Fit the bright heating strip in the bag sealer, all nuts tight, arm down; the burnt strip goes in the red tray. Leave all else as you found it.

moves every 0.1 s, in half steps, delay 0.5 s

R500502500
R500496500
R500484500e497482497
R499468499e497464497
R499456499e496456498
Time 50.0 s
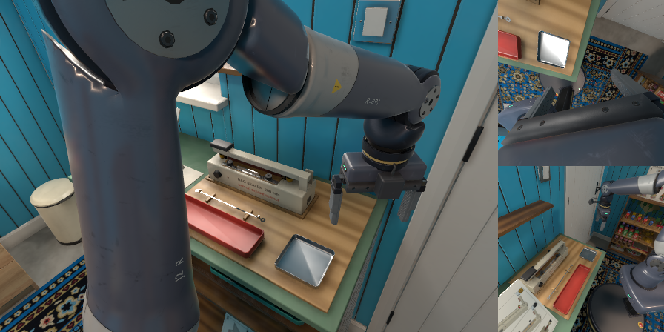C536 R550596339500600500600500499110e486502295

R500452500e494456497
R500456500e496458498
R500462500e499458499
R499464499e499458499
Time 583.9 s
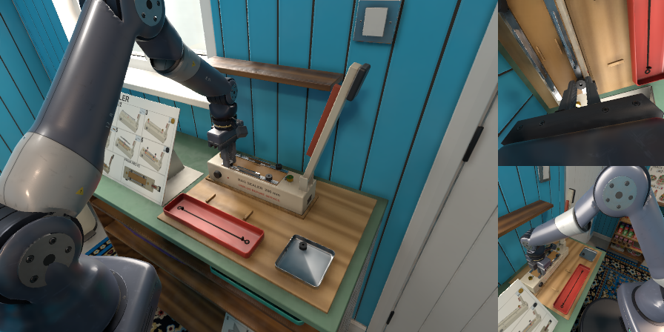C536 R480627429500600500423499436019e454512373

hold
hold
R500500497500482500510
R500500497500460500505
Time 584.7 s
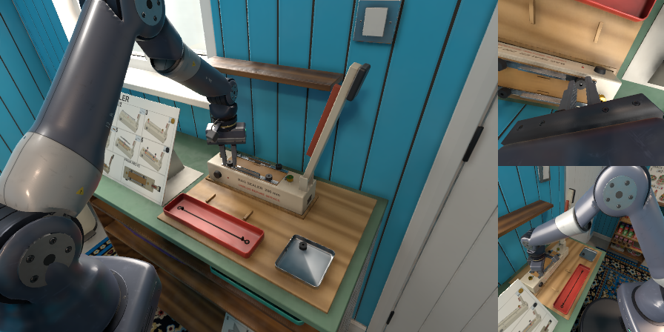C536 R480627429499600500400499499023e454512373

R499500499500392500500
R500500497500392500500
R500502497500392500500
R500502497500392500500
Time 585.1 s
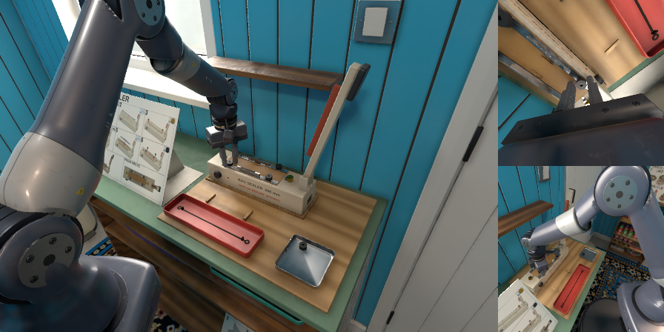C536 R480627429500600500421500438024e454512373

R499502499500390500500
R500500500500392500500
R500500500501394499500
R500502497501392499500
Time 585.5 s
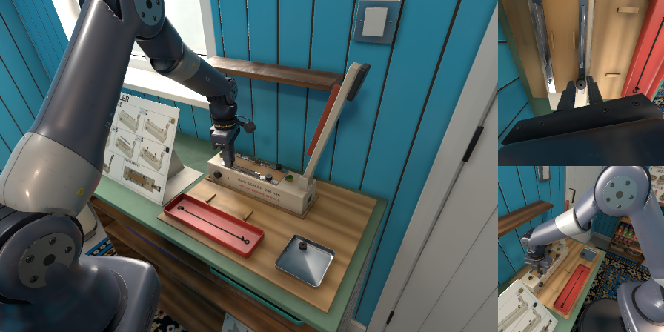C536 R480627429500600500492500400024e454512373

R500502497500392500500
R499500499500392500500
R499500499500392500500
R500500497500394500500
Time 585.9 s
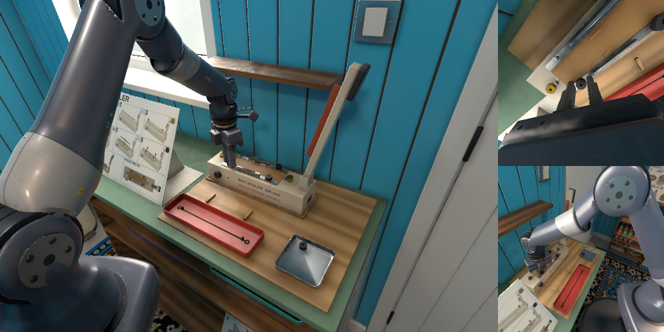C536 R480627430500600500568500427024e453512373

R501502499500394500500
R500502500500392500500
R499502499500392500500
R500500497501392499500
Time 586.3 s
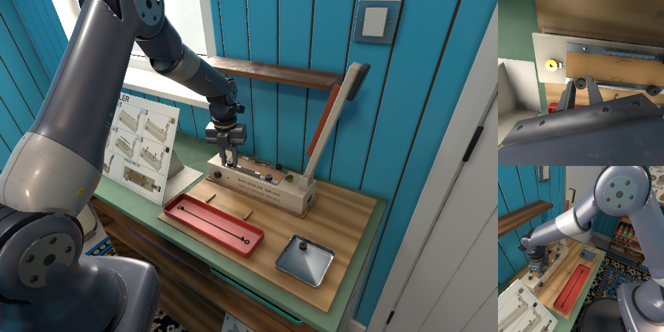C536 R480627429500600500600500501024e453511373

R500500497501392499500
R500500497500400500500
R499502499500438500500
R500502500500480500500
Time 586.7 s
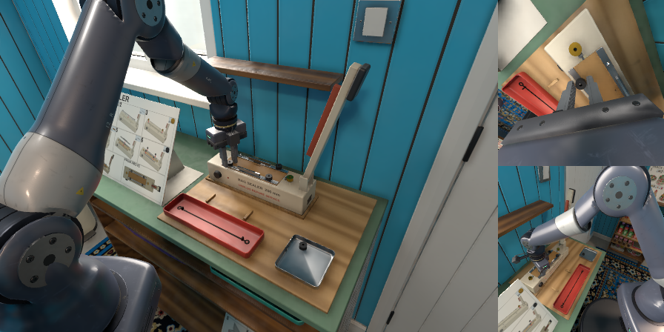C536 R480627430499600500567501574024e454512373

hold
hold
R500500497501518499487
R500500497501540499500
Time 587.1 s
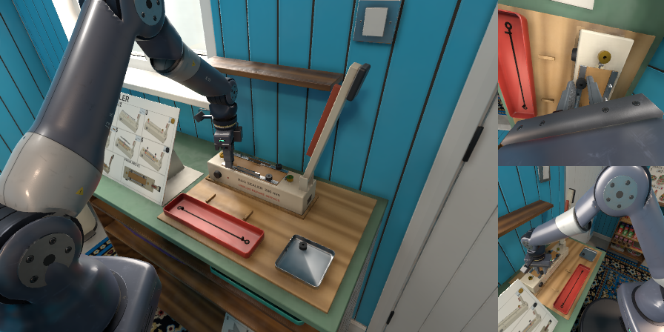C536 R480627429500600500506500600024e454512373

R499500499500570500500
R499500499500598500500
R499502499500610500492
R499502499500612500500
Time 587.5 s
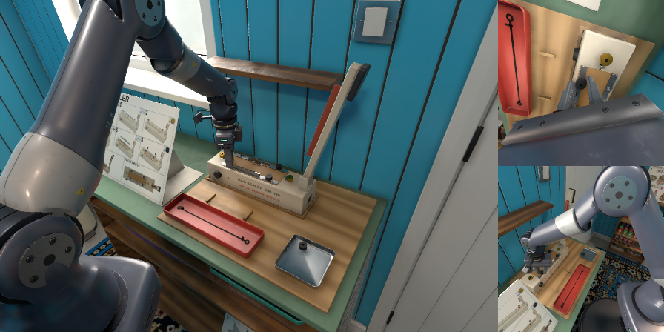C536 R480627429500600500510500599020e454511373

R499502499500612500500
R499500499501612501500
R500500500501612501500
R500502500500612500500
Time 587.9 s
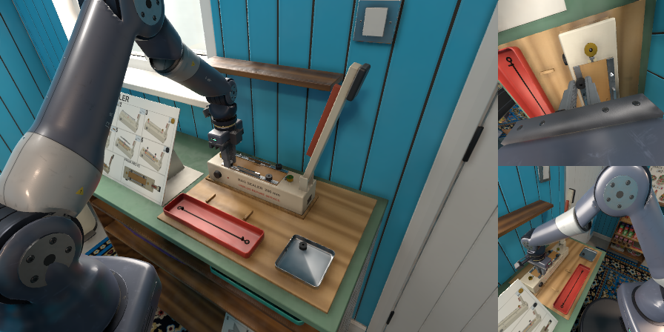C536 R480627429500600500570500572018e453511373

R500500500500610500500
R500500500500612500500
R501500499500612500500
R501500499501612499500
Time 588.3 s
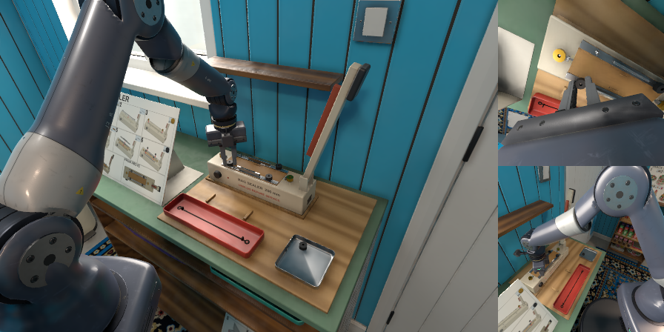C536 R480627429500600500600500494018e453512373

R501500499501614499500
R501500499500614500500
R501500499500612500500
R501500499501612499500
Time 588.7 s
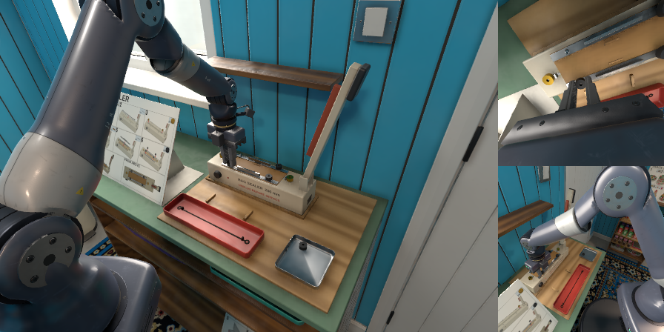C536 R480627429500600499562499421018e453512373

R501500499501612499500
R500500497500612500500
R500500497500614500500
R500502497500606500500
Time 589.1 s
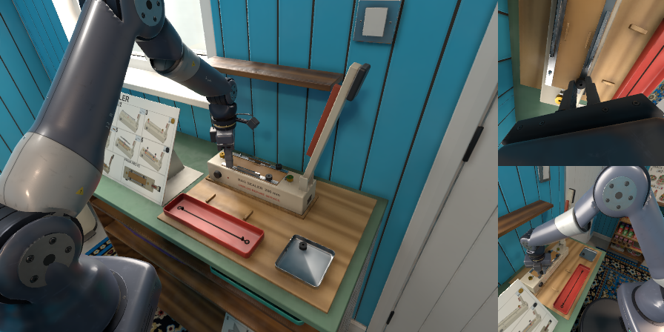C536 R480627429500600499480499402018e454512373

R500502497500580500500
R500502497500500500504
hold
hold
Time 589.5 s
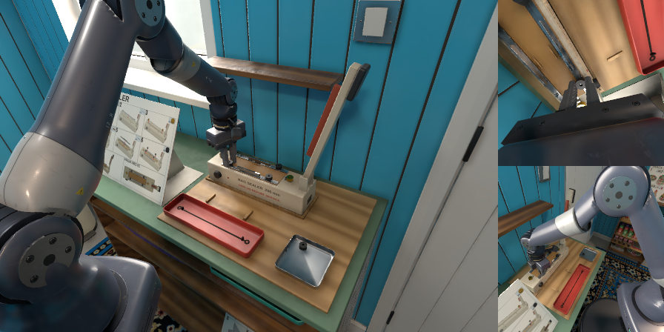C536 R480627429500600500413500451018e454512373

hold
hold
R499502499500498500510
hold
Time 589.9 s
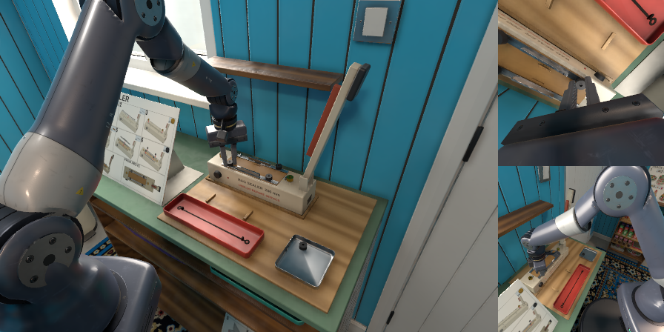C536 R480627429500600500405500469018e454512373

R500500500
R501492499
R500480497
R505472490500492500500
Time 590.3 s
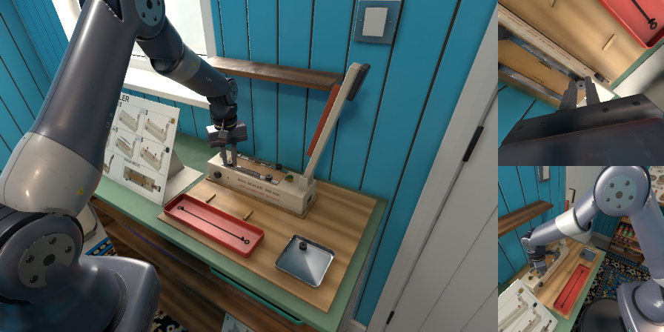C536 R480627429500600500405499468026e454512373

R515470478500480500500
R530478456500464500500
R545494434500446500500
R557512417500430500500
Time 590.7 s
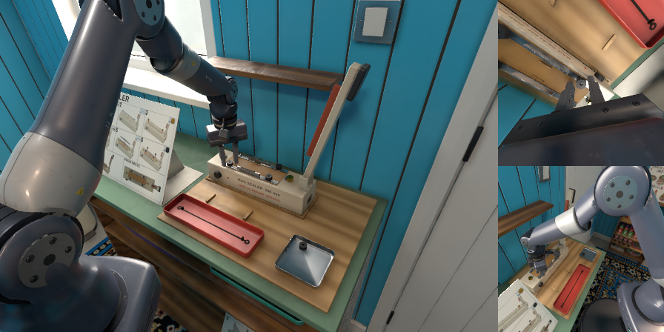C536 R480625429500600500405500468028e453511372

R564524407501416499500
R567530405501406499500
R567530405500398500500
R567530405500394500500
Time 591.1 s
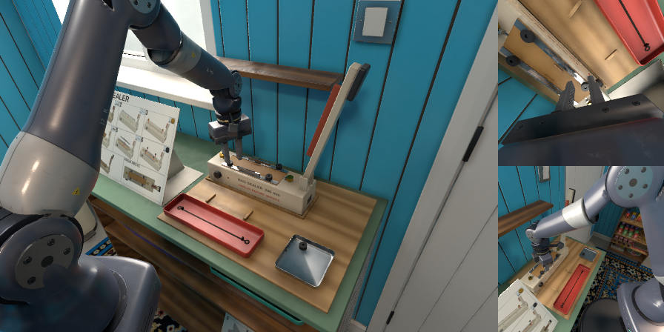C536 R486620420500600500417499444028e456506366

R567532405499396499500
R566532403499398499500
R565532406499402499500
R561532410499412499500
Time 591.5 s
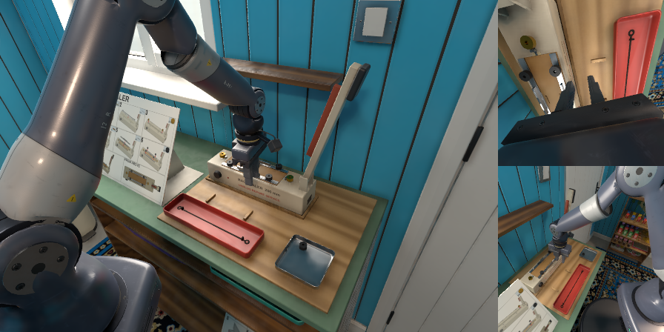C536 R501626400499600501473500404028e465504357

R558532416499424499500
R545532434500442500500
R530530456500462500500
R518522475499478499500
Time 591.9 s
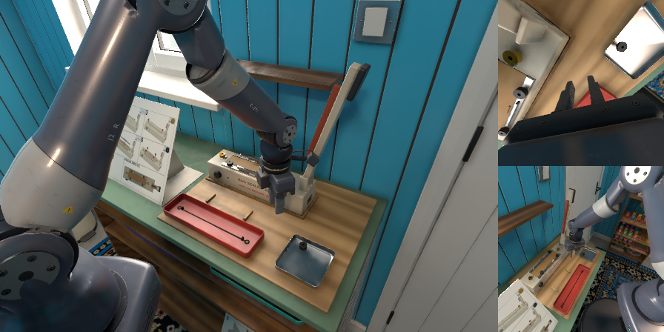C536 R516633379499600500548501412028e476506349

R507510490
hold
hold
hold
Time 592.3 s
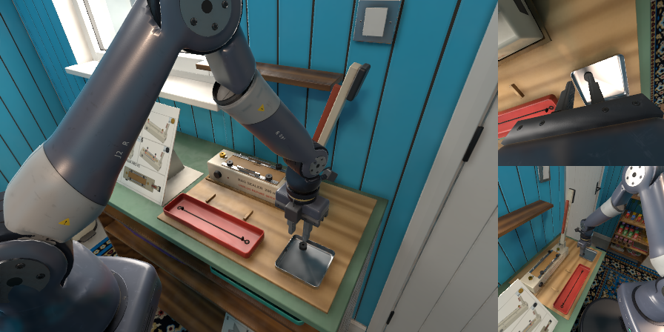C536 R526639364499600500581501442028e485511342

hold
hold
R499502501
hold
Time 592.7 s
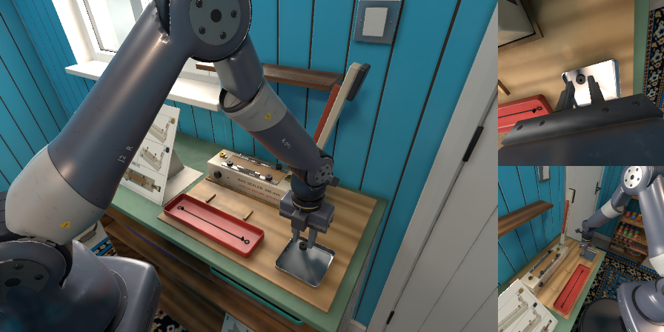C536 R527641363500600500583500445028e486512342

hold
R497502500
R499512499501500499500
R500520497
R500522497
R500518500
hold
R499504499
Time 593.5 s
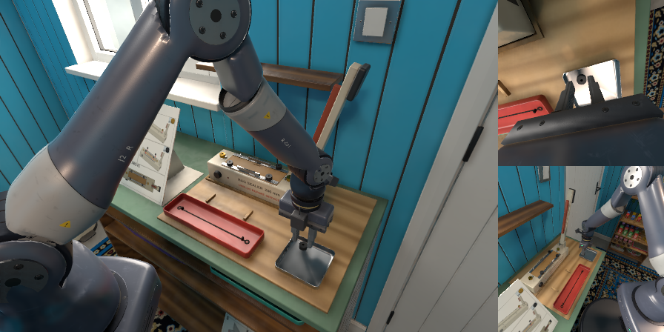C536 R527641363500600500583500445028e487512342

R499502499
hold
R499502501500500500488
hold
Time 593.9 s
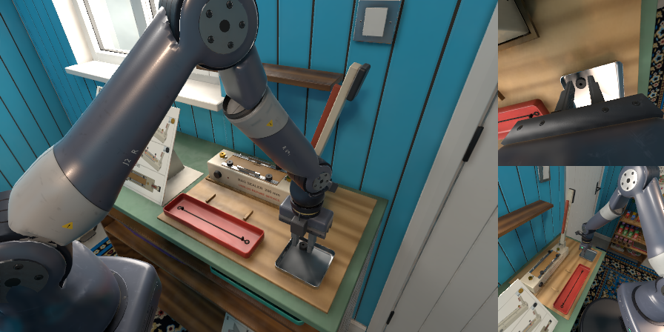C536 R527645363500600500583500445028e488514343

hold
R499500499
R499498499
R499484499
R499468501500498500500
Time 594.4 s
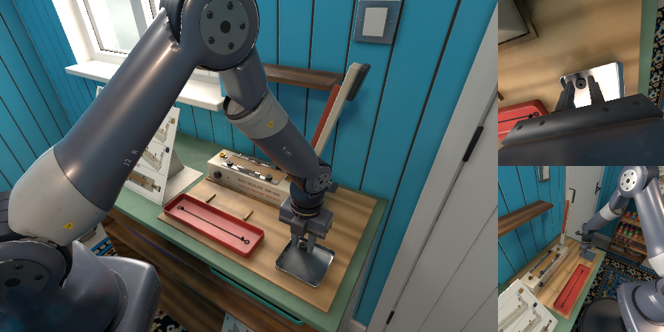C536 R527645363500600500583500445022e488515343

R490458510500486500500
R475454523500470500500
R455458542500450500500
R439464560500434500500
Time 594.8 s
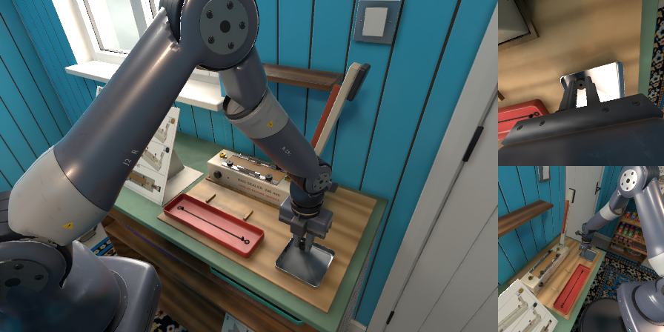C536 R527645363500600500583500445018e488513342

R428470575500420500500
R424476582500408500500
R428480587500400500500
R433480593500396500500
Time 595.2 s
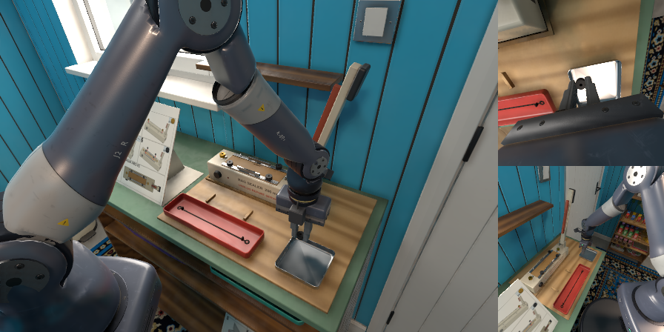C536 R523635367500600500591500459018e480506343

R443478600501394501500
R453478605501394501500
R462480606500396500500
R469480608500398500500
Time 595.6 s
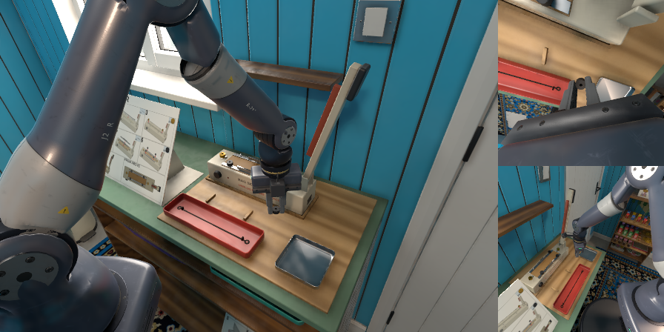C536 R508628384500600500597500523018e468502351

R474482612501400501500
R478486608503410500500
R481494597504426496500
R483504579507444493500
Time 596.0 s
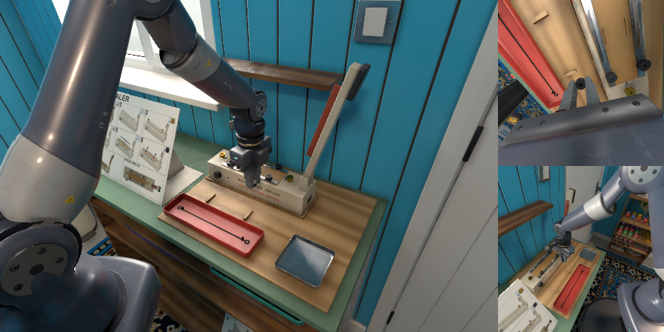C536 R496623406500600500550500586018e460504361

R490518553507460496500
R495526530504474499500
R498520513501488499500
R500508503501496499500
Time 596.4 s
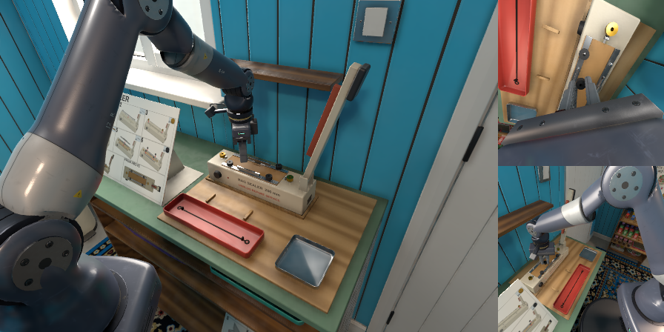C536 R490619431500600500480500598018e457512372

hold
R500500497
hold
hold
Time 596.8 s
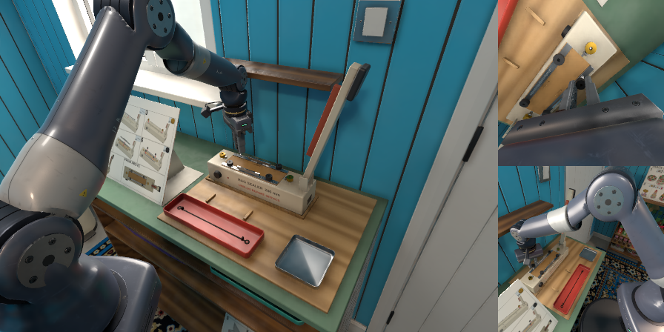C536 R488623442502600504454498589018e456517376

R500500497
hold
hold
R500500497
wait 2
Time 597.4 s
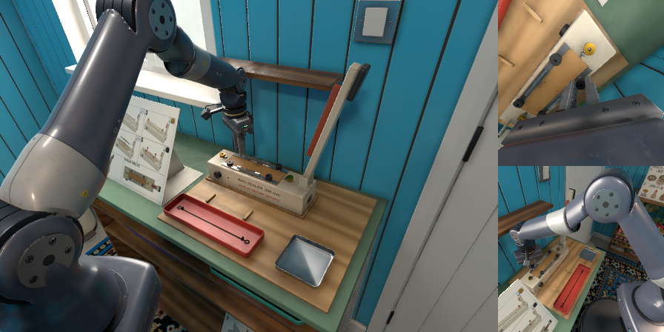C536 R488623442503600504454498589018e456517376

R500504497
R500508497
R500510497
R500510497
R500510497
R500510497
R500510497
R500506497
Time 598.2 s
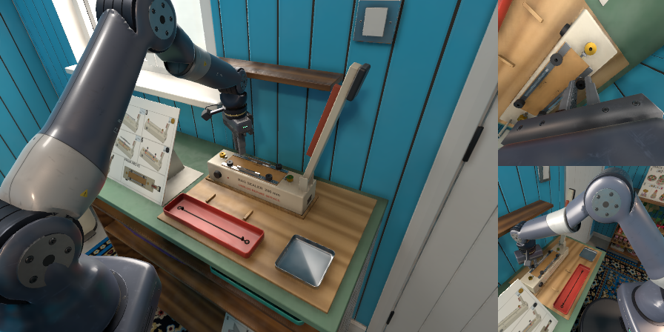C536 R488624441503600504454498589018e456518376

R500500497
hold
hold
hold
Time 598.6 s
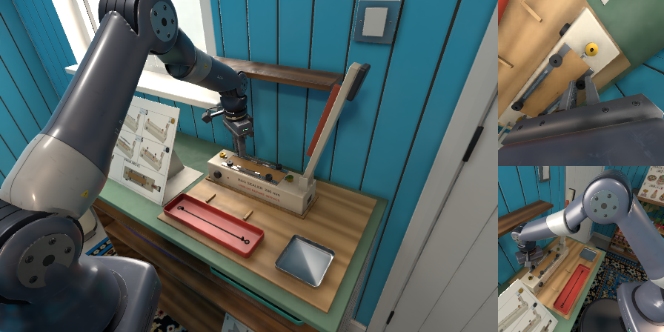C536 R488626441503600504454497589018e457518377

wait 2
R500500497500518500500
R502500496501540501500
R502500496503570503500
R500500497503594506500
R500500497503606506500
R500500497504610504500
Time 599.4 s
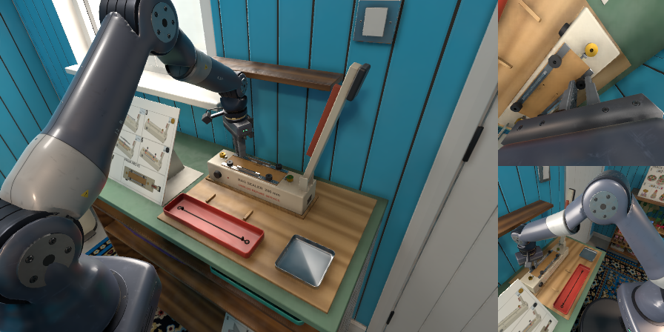C536 R488626441503600504455497589018e457519377

R500500497504608504500
R500500497503606506500
R500500497503610506500
R500500497504608504500
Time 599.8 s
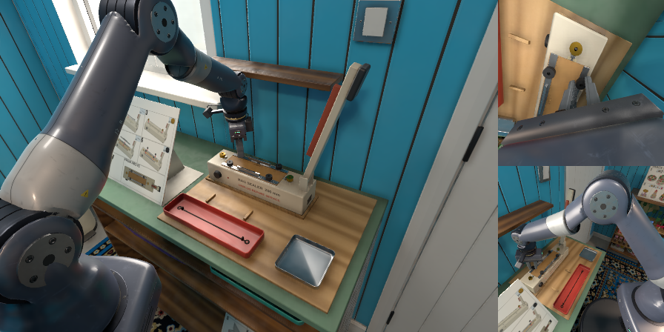C536 R488626441502600504512496599018e457519377

R500500497504608504500
R500500497503608503500
R501500499501610504500
R501500499503610506500
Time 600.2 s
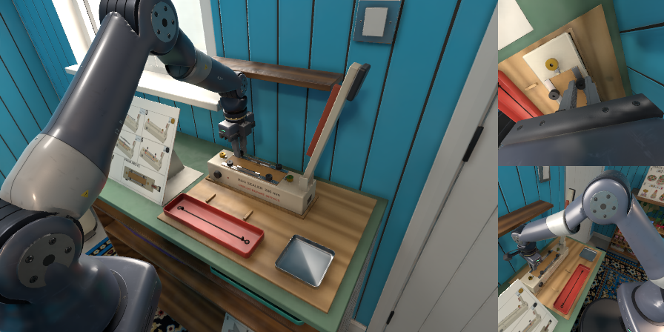C536 R488626441502600504581496558018e457519377

R501500499504608504500
R501500499504608504500
R501500499504608504500
R501500499504608504500
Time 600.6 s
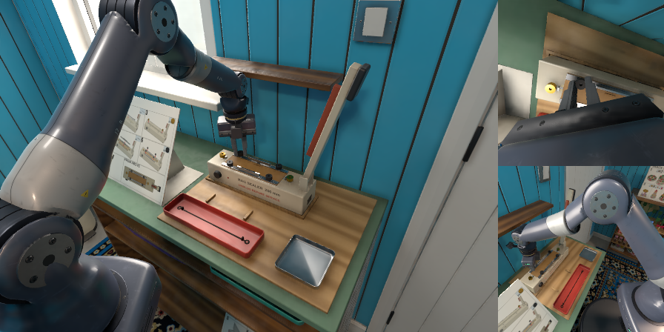C536 R488626441503600504598498480018e457519377

R501500499504606504500
R501500499504606504500
R501500499504608504500
R503500497504610504500
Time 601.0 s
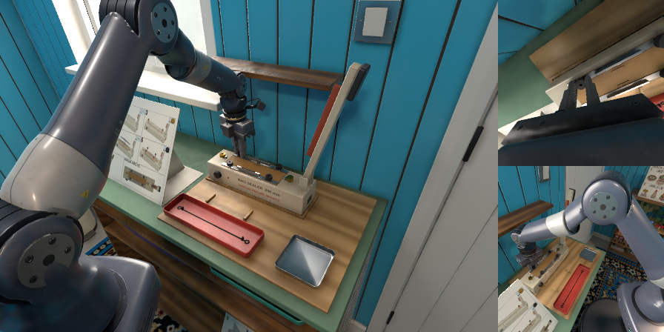C536 R488626441503600504550502414018e456519377

R503500497506608503500
R503500497504602502500
R503500497501562501500
hold
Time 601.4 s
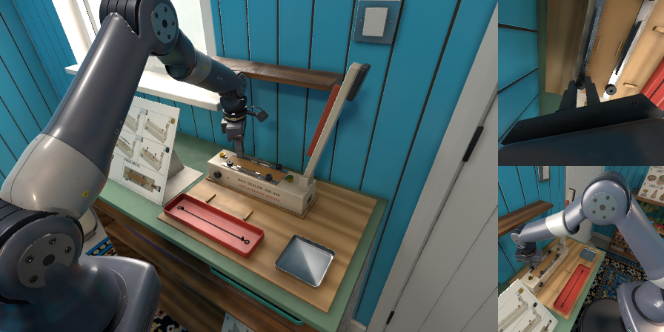C536 R488626441503600503471504404018e457519377

hold
R501500499501500499500
hold
hold
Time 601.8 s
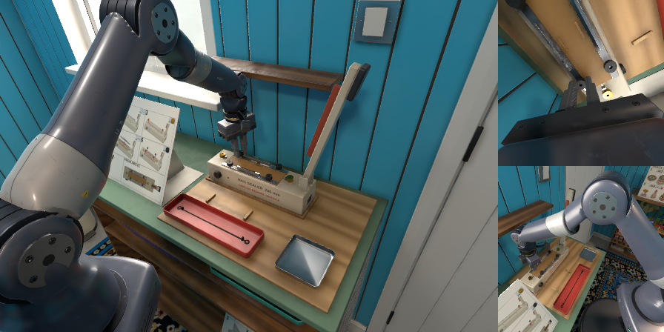C536 R488626441503600503413504451018e457519377

R500500497501480499506
R500500497500458497500
R500500497499430496500
R500500500497404494500
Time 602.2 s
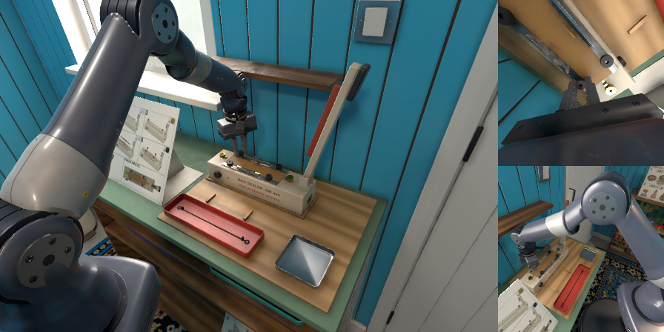C536 R488626441502600503411504454018e457519377

R500500500497394494500
R499500499496394496500
R500500497496390496500
R500502497496390496500
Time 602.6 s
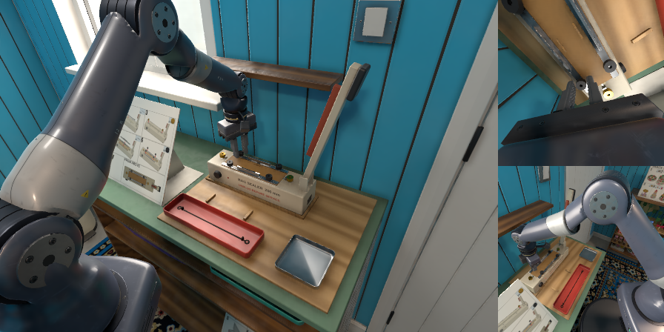C536 R488626441503600504429505430024e457519377

R500502497497394497500
R499500499499392496500
R500500500497392494500
R499500499497392494500
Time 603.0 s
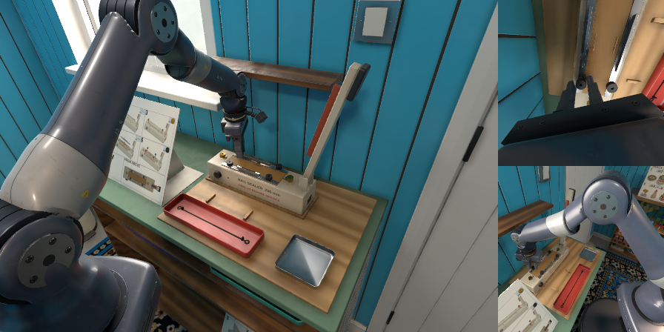C536 R488626441503600504504504400024e456519377

R500502497496392496500
R500500497496394496500
R499502499496392496500
R499500499499392496500
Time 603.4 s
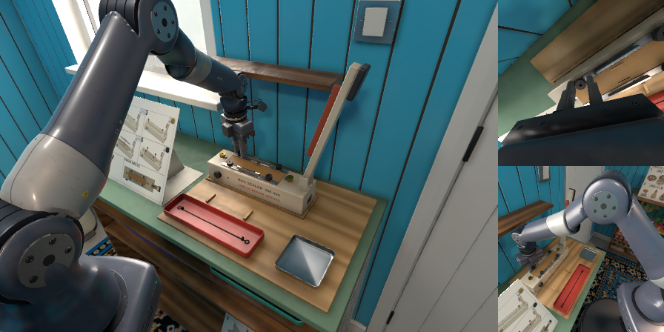C536 R488626441503600504576500435024e456518377

R500500497499392496500
R500500497497392494500
R499502499496392496500
R499502499496390496500
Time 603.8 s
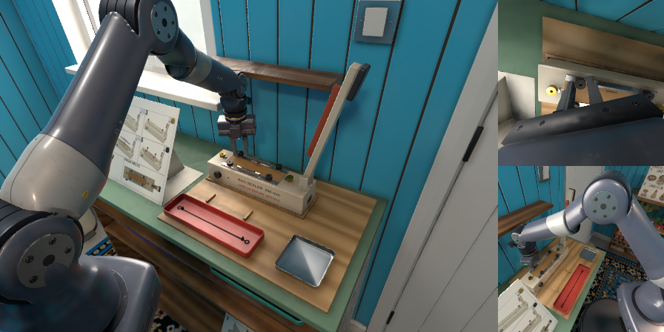C536 R488626441503600504599497512024e457519377

R501502499497392494500
R501500499497392494500
R499500499497392494500
R499500499499398496500
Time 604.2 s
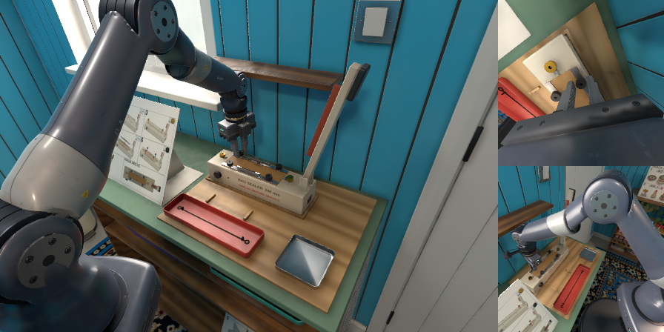C536 R488626441502600504558495581024e457518377

R500500497499438499500
R500500497500478500500
hold
hold
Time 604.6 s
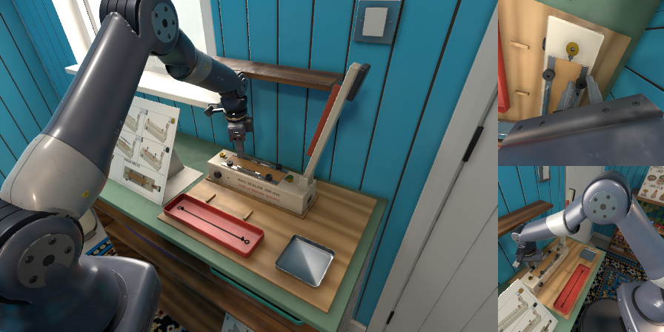C536 R488626441503600504480497598024e457519377

R500502500500518500491
R500502500500540500500
R499502499503570503500
R500500497504596504500
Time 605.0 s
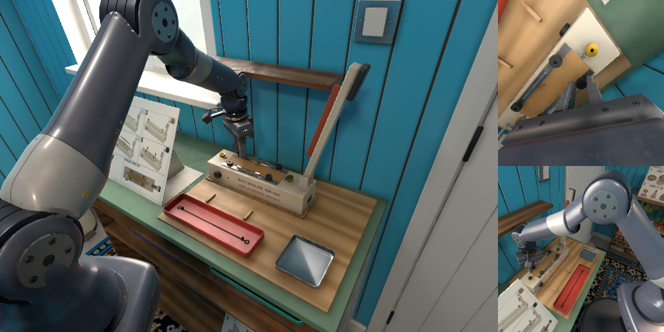C536 R488626441502600504453497588024e457518377

R500500497503606506500
R500500497503606506500
R499500499504610504500
R499500499503608503500
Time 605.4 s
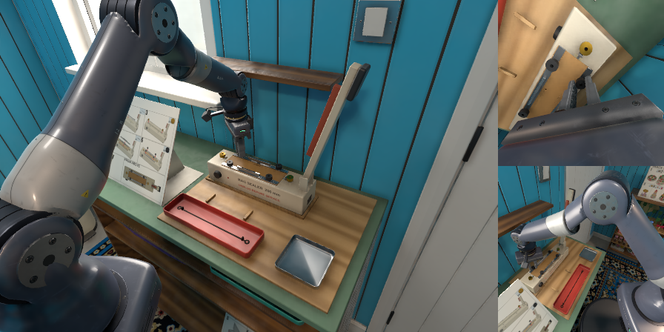C536 R488626441503600504482496598019e457519377

R499500499504606504500
R499500499504608504500
R500500500503608506500
R500502500503608506500
